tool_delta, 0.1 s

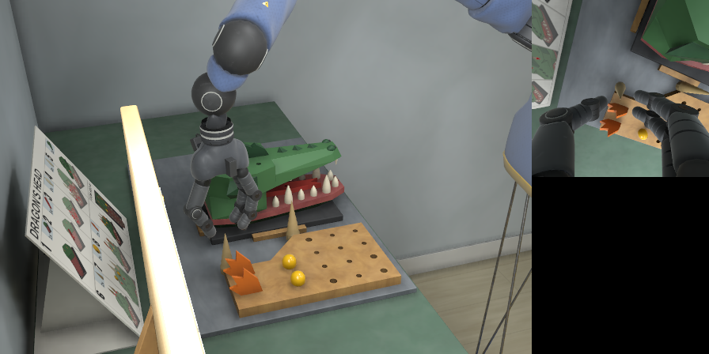R -102 679 1037, 0 100 0, 82 0 57, 42, tips 0 -33 177, 15 32 178, -15 32 178. Base. Camera 809, -2 49 87, 100 3 0

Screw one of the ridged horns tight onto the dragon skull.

R500495526500500500489t500505500i500494500m500494500 B500500500
